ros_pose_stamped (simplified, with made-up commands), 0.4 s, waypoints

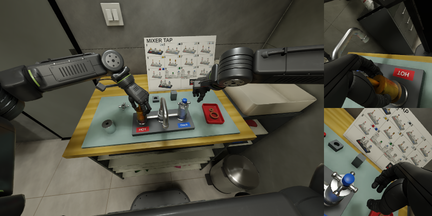R 447 -188 143, 0 0 -100, 100 -1 0, 20, tips 13 23 105, 20 56 105, 5 56 105, -8 34 55, -18 33 50. L 437 52 98, 0 0 -100, 58 81 0, 34, tips 14 -16 104, 20 -63 105, 5 -62 105, -8 -33 51, -18 -33 47. Base. Head -6 48. Camera 132 -9 445, 66 -7 -74, -10 -99 0
right_pose: {position: {x: 0.4475, y: -0.1884, z: 0.1428}, orientation: {x: 0.710, y: 0.704, z: 0.000, w: 0.000}}
right_gripper: {position: 0.0203}
right_thumb: {thumb_x: 0.0128, thumb_y: 0.0227, thumb_z: 0.1045}
right_index: {index_x: 0.0200, index_y: 0.0555, index_z: 0.1053}
right_middle: {middle_x: 0.0055, middle_y: 0.0558, middle_z: 0.1051}
right_ring: {ring_x: -0.0081, ring_y: 0.0337, ring_z: 0.0554}
right_little: {little_x: -0.0179, little_y: 0.0326, little_z: 0.0502}
left_pose: {position: {x: 0.4366, y: 0.0518, z: 0.0983}, orientation: {x: 0.306, y: 0.952, z: 0.001, w: 0.000}}
left_gripper: {position: 0.0337}
left_thumb: {thumb_x: 0.0138, thumb_y: -0.0163, thumb_z: 0.1045}
left_index: {index_x: 0.0202, index_y: -0.0629, index_z: 0.1051}
left_middle: {middle_x: 0.0053, middle_y: -0.0623, middle_z: 0.1050}
left_ring: {ring_x: -0.0081, ring_y: -0.0335, ring_z: 0.0512}
left_little: {little_x: -0.0179, little_y: -0.0328, little_z: 0.0465}
base: {forward: 0.0000, left: 0.0000, turn_left: 0.000}
head: {pan: -0.100, tilt: 0.836}

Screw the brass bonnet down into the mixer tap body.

right_pose: {position: {x: 0.4471, y: -0.1878, z: 0.1432}, orientation: {x: 0.710, y: 0.704, z: 0.000, w: 0.001}}
right_thumb: {thumb_x: 0.0133, thumb_y: 0.0228, thumb_z: 0.1048}
right_index: {index_x: 0.0199, index_y: 0.0560, index_z: 0.1051}
right_middle: {middle_x: 0.0055, middle_y: 0.0556, middle_z: 0.1051}
right_ring: {ring_x: -0.0081, ring_y: 0.0338, ring_z: 0.0555}
right_little: {little_x: -0.0177, little_y: 0.0327, little_z: 0.0500}
left_pose: {position: {x: 0.4361, y: 0.0524, z: 0.0988}, orientation: {x: -0.151, y: 0.989, z: 0.002, w: 0.002}}
left_gripper: {position: 0.0403}
left_thumb: {thumb_x: 0.0128, thumb_y: -0.0123, thumb_z: 0.1045}
left_index: {index_x: 0.0202, index_y: -0.0661, index_z: 0.1051}
left_middle: {middle_x: 0.0052, middle_y: -0.0656, middle_z: 0.1050}
left_ring: {ring_x: -0.0081, ring_y: -0.0335, ring_z: 0.0532}
left_little: {little_x: -0.0179, little_y: -0.0328, little_z: 0.0476}
base: {forward: 0.0000, left: -0.0001, turn_left: 0.000}
